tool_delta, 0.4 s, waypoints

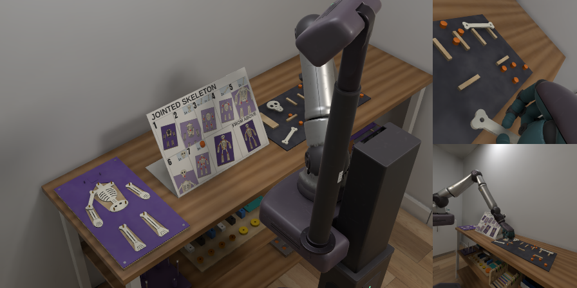R 422 1274 1627, 0 100 0, 52 0 85, 2, tips 18 34 107, 19 56 109, 6 45 63, -10 42 56, -22 41 51. Base. Camera 1364, 0 66 75, 100 0 0

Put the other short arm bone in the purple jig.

R555335500501500490498t500505498i501493496m500499500r500500501l500500500 B500500500
